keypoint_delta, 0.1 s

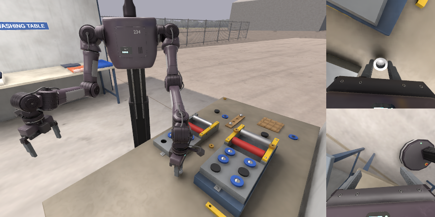R -514 453 505, 0 100 0, 24 0 97, 110. L 69 584 474, 0 100 0, -44 0 -90, 38. Base. Camera 619, 0 48 88, 100 0 0

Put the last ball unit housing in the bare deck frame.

R500500501 L500470517506500507492500493 B500500500
